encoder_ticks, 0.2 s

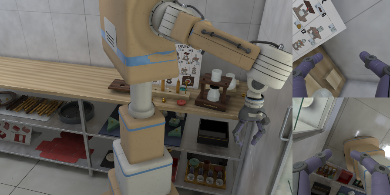R joints 68 67 -90 117 -82 -20 -28, 262 -422 238, -4 -11 -99, -98 21 2, 33, tips 0 -25 146, 0 25 146. L joints 68 13 -83 38 -47 -71 -62, 605 401 296, 45 72 -52, 68 11 73, 69, tips 0 43 146, 0 -43 147. Torso joints 716. Base. Camera -333 -978 838, 30 82 -49, 94 -35 0
2817,2807,1029,3383,1111,1825,1733,33,0,-25,146,0,25,146,2819,2195,1108,2485,1511,1240,1345,69,0,43,146,0,-43,147,716,0,0,2048

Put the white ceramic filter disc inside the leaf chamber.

2827,2809,1027,3392,1104,1830,1742,33,0,-26,146,0,24,146,2822,2200,1116,2497,1499,1232,1349,69,0,43,146,0,-43,147,693,0,0,2048
